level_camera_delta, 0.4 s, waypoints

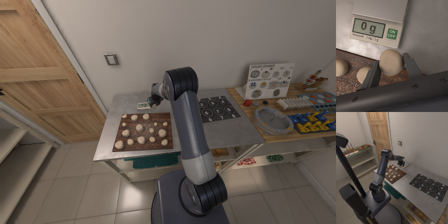R -108 617 627, -22 92 32, 83 0 56, 47. Base. Head -10 48. Camera 707, 0 74 67, 100 0 0

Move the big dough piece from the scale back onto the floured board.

R532508437500523500499 B500500500
